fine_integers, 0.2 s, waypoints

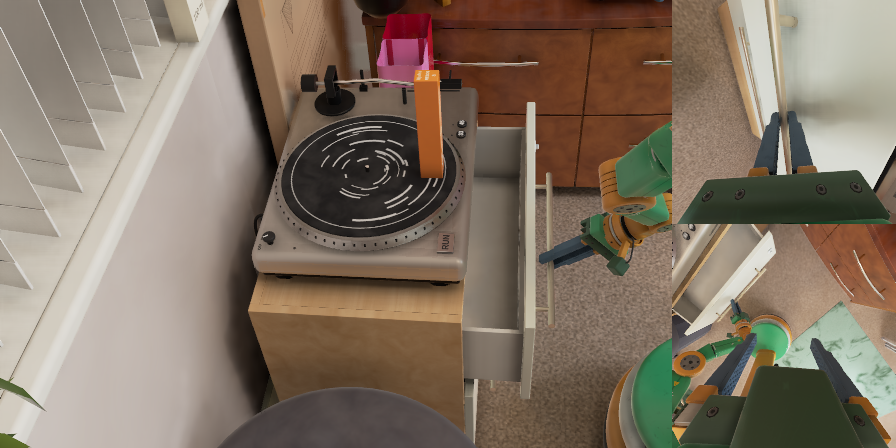R 359 -104 859, 0 0 -100, 0 -100 0, 80. L 338 145 409, 57 47 -68, 46 50 73, 12. Camera -325 869 1556, 63 -30 -72, -55 -83 -13
35934,-10388,85922,31378,-11,-39,8000,33793,14534,40882,9884,23817,10006,1169

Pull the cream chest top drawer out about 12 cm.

35870,-10459,85944,31386,-7,-30,8000,32029,12787,40654,10016,24068,9626,0
